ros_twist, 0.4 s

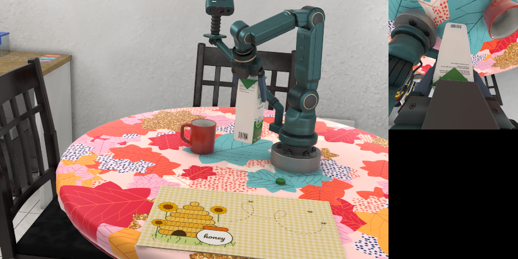R 74 -130 191, -46 -17 -87, 34 -94 0, 65. Camera 1133 880 586, -60 -72 -33, -78 62 5

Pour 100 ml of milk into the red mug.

twist: {linear: {x: 0.093, y: -0.117, z: 0.123}, angular: {x: -0.14, y: -0.06, z: 0.12}}
gripper: {position: 0.060}
